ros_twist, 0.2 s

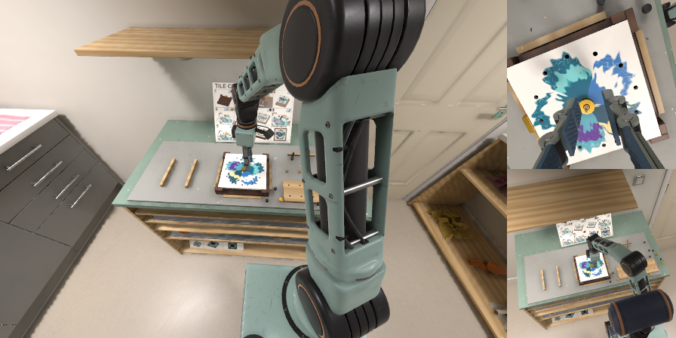R 471 192 983, 0 0 -100, -100 10 0, 31. Base. Camera -3 140 1491, 65 4 -76, 6 -100 0

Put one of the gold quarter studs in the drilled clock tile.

twist: {linear: {x: -0.171, y: -0.205, z: 0.014}, angular: {x: 0.00, y: 0.03, z: 1.18}}
gripper: {position: 0.031}
cmd_vel: {linear: {x: 0.000, y: 0.000}, angular: {z: 0.00}}
